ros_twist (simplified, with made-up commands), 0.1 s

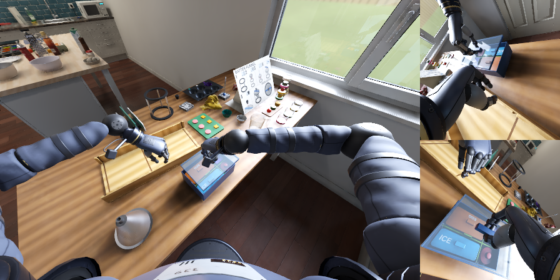R 464 0 131, 0 -1 -100, 75 66 -1, 11, tips 15 33 124, 24 58 126, 7 59 125, -10 42 56, -22 42 51. L 459 211 125, 0 0 -100, 0 100 0, 10, tips 15 -29 124, 15 -65 125, 7 -43 74, -10 -40 66, -21 -39 59. Base. Head 0 49. Camera 128 0 638, 66 0 -75, 0 -100 0

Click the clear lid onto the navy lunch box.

right_twist: {linear: {x: -0.024, y: 0.017, z: -0.019}, angular: {x: -0.01, y: 0.00, z: 0.10}}
right_gripper: {position: 0.000}
right_thumb: {thumb_x: 0.000, thumb_y: 0.000, thumb_z: 0.000}
right_index: {index_x: 0.000, index_y: 0.000, index_z: 0.000}
right_middle: {middle_x: 0.000, middle_y: 0.000, middle_z: 0.000}
right_ring: {ring_x: 0.000, ring_y: 0.000, ring_z: 0.000}
right_little: {little_x: 0.000, little_y: 0.000, little_z: 0.000}
left_twist: {linear: {x: 0.000, y: 0.000, z: 0.000}, angular: {x: 0.00, y: 0.00, z: 0.00}}
left_gripper: {position: 0.011}
left_thumb: {thumb_x: 0.000, thumb_y: 0.000, thumb_z: 0.000}
left_index: {index_x: 0.000, index_y: 0.000, index_z: 0.000}
left_middle: {middle_x: 0.000, middle_y: 0.000, middle_z: 0.000}
left_ring: {ring_x: 0.000, ring_y: 0.000, ring_z: 0.000}
left_little: {little_x: 0.000, little_y: 0.000, little_z: 0.000}
cmd_vel: {linear: {x: 0.000, y: 0.000}, angular: {z: 0.00}}
head: {pan: 0.00, tilt: 0.00}
